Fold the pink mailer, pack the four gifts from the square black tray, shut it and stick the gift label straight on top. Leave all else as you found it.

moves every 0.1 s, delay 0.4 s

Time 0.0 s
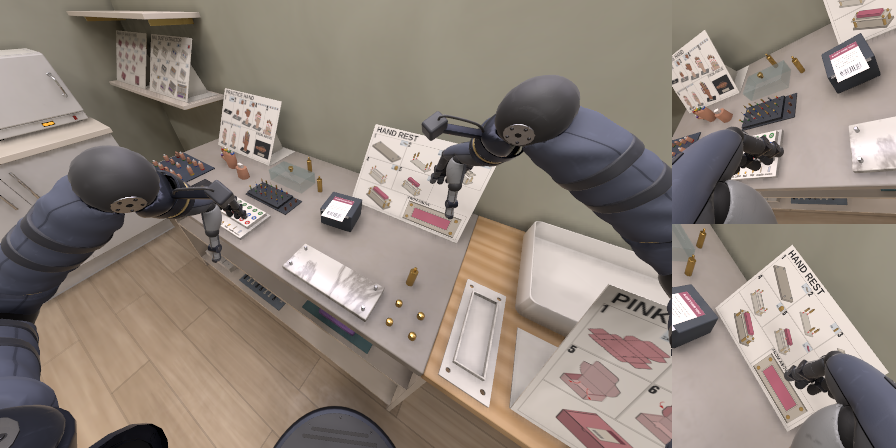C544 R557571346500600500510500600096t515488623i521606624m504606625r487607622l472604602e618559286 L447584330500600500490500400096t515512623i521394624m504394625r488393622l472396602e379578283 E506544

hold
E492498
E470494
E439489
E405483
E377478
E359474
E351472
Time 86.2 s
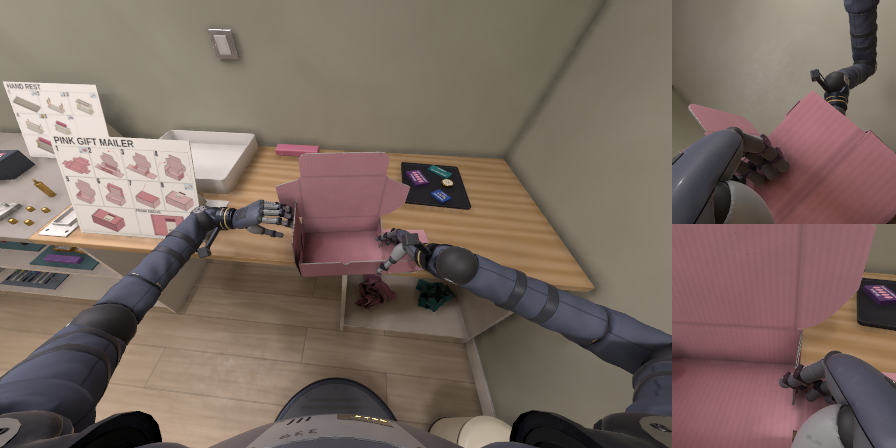C549 R533631339442581511516498599093t515493624i523596627m501606624r488597621l473598606e624594264 L467621352582557509443581515063t515493625i521414625m504414625r487413622l472411609e399605280 E500549

L512506499501498510500i500496500m501500500
Rt500494498i500511497m501503500r500511500l499508496 L506508500501498512500i500499500
Rt500493498 L504508499500497514500e490488503
Ri500509497 L502508499500497515500e489486503
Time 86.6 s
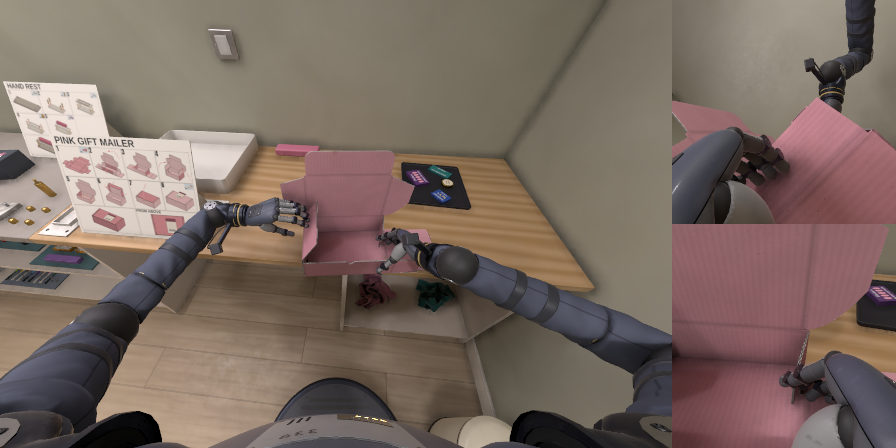C549 R533631339442581511516498599093t515493624i523596627m501607624r488597621l473598606e624594264 L476620352576564509435575514063t515493625i521415625m503413625r487413622l472411609e399605281 E500549

L501506499501497513500e492488504
hold
L500501500500500502500
hold
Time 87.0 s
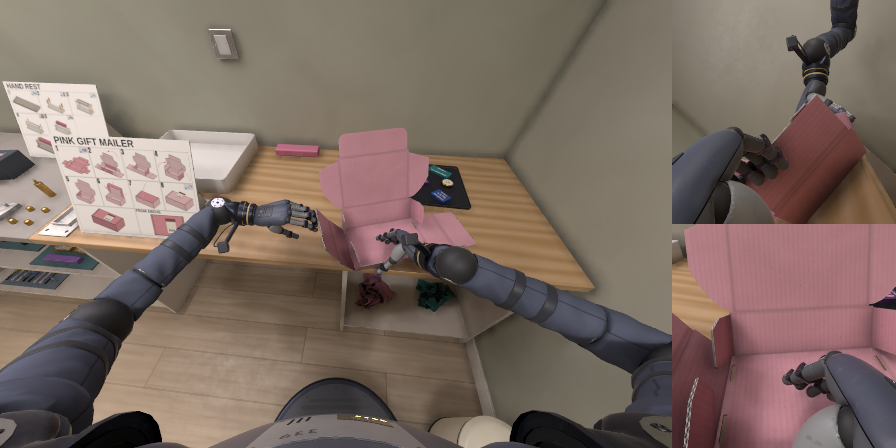C549 R532632339442581511516499599096t515488623i521604625m504607625r488607622l472604602e624594264 L479624351562577512422561512064t515493625i521413625m504413625r487413622l472411609e396601282 E500549

hold
hold
hold
R500499499 L501499498
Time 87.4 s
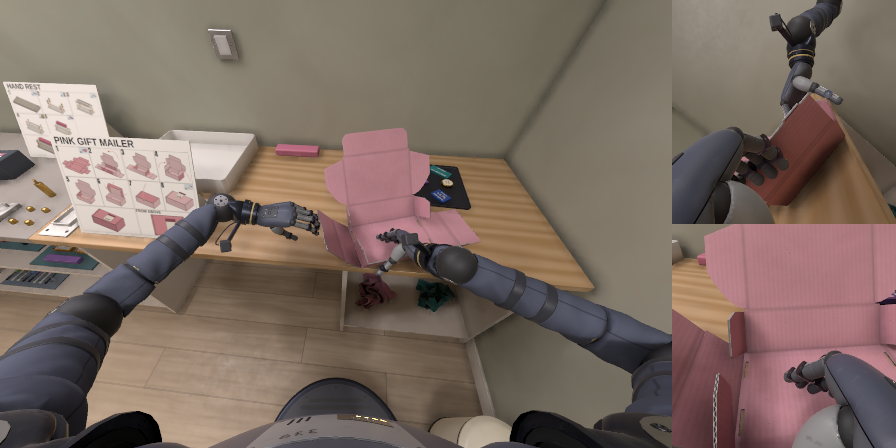C549 R533632339442581511516499599096t515487622i521604625m504607625r488608622l472605602e624594264 L479626351555583514416554511064t515493625i521413625m504413625r487413622l472411609e395599282 E500549

hold
R500499499 L500499498
hold
hold
hold
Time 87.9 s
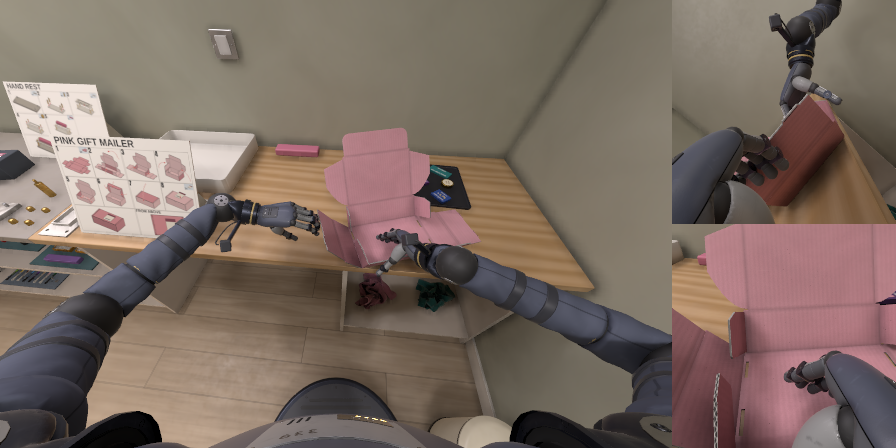C549 R533632339442581511516499599096t515487622i521604625m504607625r488608622l472605602e624594264 L479626351555582513416554511064t515493625i521413625m504413625r487413622l472411609e395599282 E500549

L500502500503499504500t500497499i500506500m500505500r500505500l500504500
L501505499507498507500
L501506499509497509500t500496500i500505500m500505500r500505500l500504500
L502508498510497510500t500495500i500505500m500505500r500505500l500504500
L502507499510497511500t500495500i500505500m500505500r500505500l500505500
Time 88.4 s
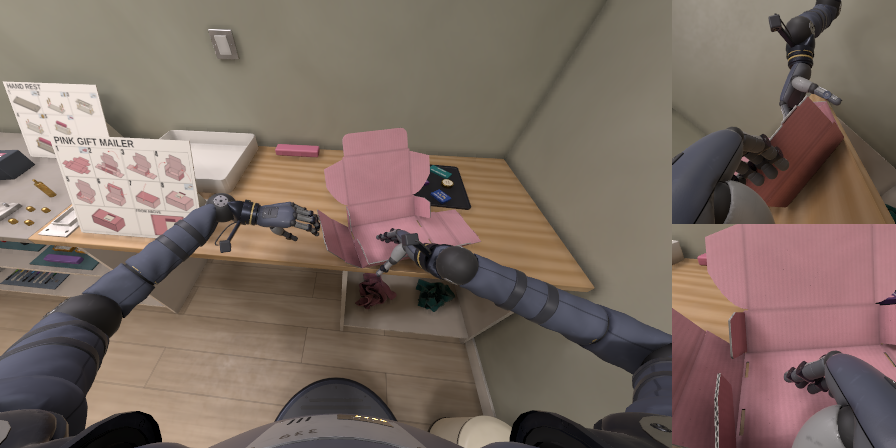C549 R532632339442581511516499599096t515487622i521604625m504607625r488608622l472605602e624594264 L479626351554583514416553511064t515493625i521413625m504413625r487413622l472411609e394599282 E500549

L501507499510497510500t500496500i500505500m500505500r500505500
L500506499511497509500t500496500i500505500m500505500r500505500l500504500
L499505498511497509500t500496500i500505500m500505500r500505500l500504500
L498504498511496509500t500496500i500505500m500505500r500505500l500504500
